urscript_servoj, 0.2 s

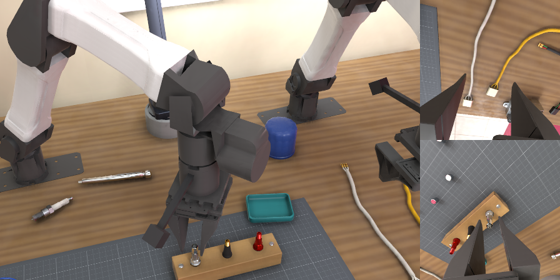R joints 40 28 80 72 90 -105, 400 -72 73, 0 -1 -100, -57 -82 1, 28. L joints 2 24 77 79 91 -1, 396 295 110, 0 2 -100, 5 100 2, 75. Camera 848 -198 647, -74 26 -62, 33 94 -1
servoj([0.6987, 0.4910, 1.3936, 1.2605, 1.5788, -1.8405]) # right
rq_move(160) # right
servoj([0.0263, 0.4221, 1.3460, 1.3723, 1.5886, -0.0256]) # left
rq_move(0) # left

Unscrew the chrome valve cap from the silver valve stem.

servoj([0.6993, 0.5642, 1.2646, 1.2977, 1.5785, -1.4052]) # right
